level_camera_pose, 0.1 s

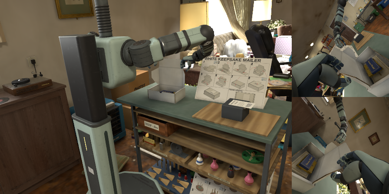R 227 347 1412, -21 92 34, -57 -40 71, 31, tips 13 20 104, 18 62 105, 3 65 105, -11 63 102. L 16 345 1575, 39 91 -14, -81 41 41, 35, tips 13 -15 104, 17 -63 105, 3 -63 105, -11 -63 102. Base. Camera 1283, -3 35 94, 100 9 0
R557587603479592534443460571031t500500500i500500500m500500500r500500500 L504586644539591486419541541035t500500500i500500500m500500500r500500500 B500500500

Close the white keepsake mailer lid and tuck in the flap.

R559587602470589533455456578029t500504499i500496500m500498500r500499500 L503587645540589477415545527023t501494499i500504500m500502499r500501500
